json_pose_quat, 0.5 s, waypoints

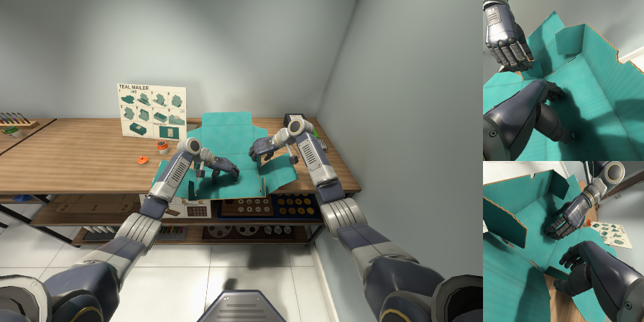R 641 -89 87, 35 2 -93, -3 100 1, 32, tips 15 23 125, 21 70 125, 4 70 125, -12 71 122, -28 73 109. L 574 74 16, 2 -1 -100, -22 97 -1, 81, tips 15 3 124, 21 -94 125, 5 -92 124, -12 -94 121, -27 -96 107. Base. Head 0 45. Camera 109 -1 597, 71 0 -70, 0 -100 0
{"right": {"position": [0.641, -0.089, 0.087], "rotation": [0.181, -0.012, 0.983, 0.008], "gripper": 0.032, "thumb": [0.015, 0.023, 0.125], "index": [0.021, 0.070, 0.125], "middle": [0.004, 0.070, 0.125], "ring": [-0.012, 0.071, 0.122], "little": [-0.028, 0.073, 0.109]}, "left": {"position": [0.574, 0.074, 0.016], "rotation": [0.009, -0.112, 0.994, -0.005], "gripper": 0.081, "thumb": [0.015, 0.003, 0.124], "index": [0.021, -0.094, 0.125], "middle": [0.005, -0.092, 0.124], "ring": [-0.012, -0.094, 0.121], "little": [-0.027, -0.096, 0.107]}, "base": [0.000, 0.000, 0.000], "head": [0.000, 0.779]}

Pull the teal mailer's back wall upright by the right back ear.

{"right": {"position": [0.646, -0.087, 0.073], "rotation": [0.180, -0.012, 0.984, 0.008], "gripper": 0.023, "thumb": [0.015, 0.030, 0.125], "index": [0.021, 0.066, 0.125], "middle": [0.004, 0.066, 0.125], "ring": [-0.012, 0.066, 0.122], "little": [-0.028, 0.069, 0.109]}, "left": {"position": [0.573, 0.076, -0.007], "rotation": [0.000, -0.112, 0.994, -0.001], "gripper": 0.079, "thumb": [0.015, -0.001, 0.125], "middle": [0.003, -0.097, 0.127], "ring": [-0.012, -0.095, 0.121], "little": [-0.028, -0.095, 0.107]}}
